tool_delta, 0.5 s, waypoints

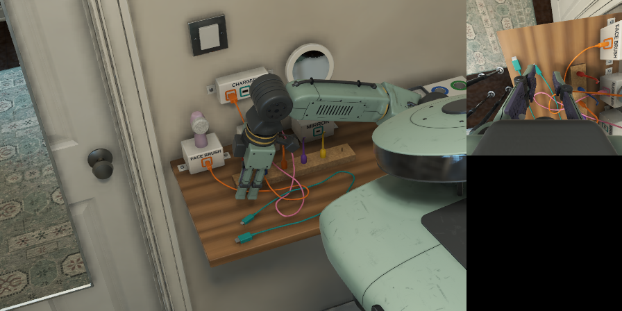R -56 909 1019, -26 96 11, -12 -15 98, 31. Base. Camera 1012, -6 63 78, 100 9 0

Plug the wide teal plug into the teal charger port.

R495436533523491472500 B500500500
